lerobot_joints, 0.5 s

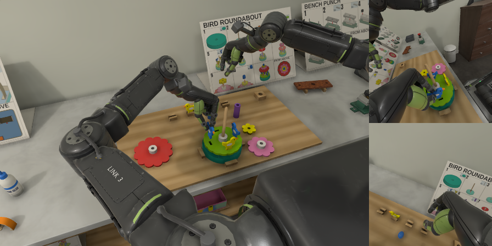R joints 86 32 -77 78 69 -60 55, 646 -99 179, 0 36 -93, 100 0 0, 9, tips 15 30 125, 15 64 125, 6 43 74, -10 40 66, -21 39 60. L joints 80 28 -79 78 117 -75 -34, 463 35 116, -35 -3 -94, -8 100 0, 0, tips 15 -37 124, 16 -53 126, 6 -45 63, -10 -43 56, -22 -42 51. Torso joints 369. Base. Camera -38 265 641, 70 -21 -68, -32 -95 -4
{"right_j1.pos": 85.9, "right_j2.pos": 32.2, "right_j3.pos": -77.3, "right_j4.pos": 77.8, "right_j5.pos": 69.5, "right_j6.pos": -60.0, "right_j7.pos": 54.7, "right_grip.pos": 9, "right_thumb_x.pos": 14.9, "right_thumb_y.pos": 29.6, "right_thumb_z.pos": 124.7, "right_index_x.pos": 15.1, "right_index_y.pos": 64.2, "right_index_z.pos": 125.5, "right_middle_x.pos": 6.4, "right_middle_y.pos": 43.2, "right_middle_z.pos": 73.8, "right_ring_x.pos": -9.8, "right_ring_y.pos": 40.5, "right_ring_z.pos": 65.7, "right_little_x.pos": -21.2, "right_little_y.pos": 38.9, "right_little_z.pos": 59.6, "left_j1.pos": 79.6, "left_j2.pos": 28.2, "left_j3.pos": -78.9, "left_j4.pos": 77.8, "left_j5.pos": 117.2, "left_j6.pos": -74.7, "left_j7.pos": -33.9, "left_grip.pos": 0, "left_thumb_x.pos": 14.9, "left_thumb_y.pos": -36.5, "left_thumb_z.pos": 123.8, "left_index_x.pos": 16.4, "left_index_y.pos": -52.8, "left_index_z.pos": 126.0, "left_middle_x.pos": 6.1, "left_middle_y.pos": -45.0, "left_middle_z.pos": 62.7, "left_ring_x.pos": -10.4, "left_ring_y.pos": -43.1, "left_ring_z.pos": 55.8, "left_little_x.pos": -21.9, "left_little_y.pos": -41.7, "left_little_z.pos": 51.0, "t1.pos": 368.7, "forward.pos": 0.0, "left.pos": 0.0, "turn_left.pos": 0.0}

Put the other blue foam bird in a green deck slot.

{"right_j1.pos": 85.9, "right_j2.pos": 32.2, "right_j3.pos": -77.3, "right_j4.pos": 77.8, "right_j5.pos": 69.5, "right_j6.pos": -60.0, "right_j7.pos": 54.6, "right_grip.pos": 9, "right_thumb_x.pos": 15.0, "right_thumb_y.pos": 29.7, "right_thumb_z.pos": 124.8, "right_index_x.pos": 15.0, "right_index_y.pos": 64.0, "right_index_z.pos": 125.5, "right_middle_x.pos": 6.3, "right_middle_y.pos": 43.3, "right_middle_z.pos": 73.7, "right_ring_x.pos": -9.8, "right_ring_y.pos": 40.4, "right_ring_z.pos": 65.3, "right_little_x.pos": -20.9, "right_little_y.pos": 38.8, "right_little_z.pos": 59.6, "left_j1.pos": 79.7, "left_j2.pos": 28.0, "left_j3.pos": -78.8, "left_j4.pos": 77.7, "left_j5.pos": 118.0, "left_j6.pos": -76.6, "left_j7.pos": -36.1, "left_grip.pos": 0, "left_thumb_x.pos": 16.1, "left_thumb_y.pos": -44.5, "left_thumb_z.pos": 121.3, "left_index_x.pos": 17.7, "left_index_y.pos": -43.8, "left_index_z.pos": 123.0, "left_middle_x.pos": 6.1, "left_middle_y.pos": -44.3, "left_middle_z.pos": 62.5, "left_ring_x.pos": -10.7, "left_ring_y.pos": -43.5, "left_ring_z.pos": 55.5, "left_little_x.pos": -21.4, "left_little_y.pos": -41.3, "left_little_z.pos": 51.1, "t1.pos": 368.6, "forward.pos": 0.1, "left.pos": 0.0, "turn_left.pos": 0.0}
